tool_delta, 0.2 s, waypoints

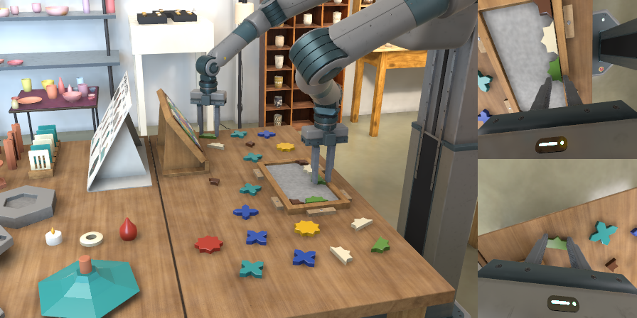R -109 666 1803, 0 100 0, 98 0 -20, 49. L 254 649 1366, 0 100 0, 97 -1 23, 31. Base. Camera 683, 0 40 92, 100 -1 0

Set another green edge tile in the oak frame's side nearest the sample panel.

R500500500500500500490 L500500500501500499500 B500500500
